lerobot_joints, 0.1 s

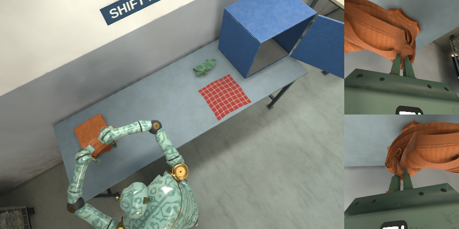R joints 123 21 -78 84 115 -114 97, 618 -81 377, 58 4 -81, -5 100 1, 8. L joints 118 18 -68 82 115 -130 109, 616 86 382, 57 2 -82, -5 100 -1, 9. Torso joints 244. Base. Camera -62 -212 1547, 34 -21 -92, -71 -69 -11
{"right_j1.pos": 123.2, "right_j2.pos": 20.9, "right_j3.pos": -78.0, "right_j4.pos": 84.0, "right_j5.pos": 114.7, "right_j6.pos": -114.4, "right_j7.pos": 96.6, "right_grip.pos": 8, "left_j1.pos": 117.7, "left_j2.pos": 17.6, "left_j3.pos": -68.4, "left_j4.pos": 82.5, "left_j5.pos": 115.3, "left_j6.pos": -129.6, "left_j7.pos": 108.6, "left_grip.pos": 8, "t1.pos": 243.7, "forward.pos": 0.0, "left.pos": 0.0, "turn_left.pos": 0.0}

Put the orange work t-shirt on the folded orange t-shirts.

{"right_j1.pos": 123.2, "right_j2.pos": 20.8, "right_j3.pos": -78.0, "right_j4.pos": 83.9, "right_j5.pos": 114.6, "right_j6.pos": -114.4, "right_j7.pos": 96.7, "right_grip.pos": 5, "left_j1.pos": 117.6, "left_j2.pos": 17.6, "left_j3.pos": -68.4, "left_j4.pos": 82.4, "left_j5.pos": 115.1, "left_j6.pos": -129.5, "left_j7.pos": 108.4, "left_grip.pos": 5, "t1.pos": 243.7, "forward.pos": 19.0, "left.pos": 33.3, "turn_left.pos": -1.7}
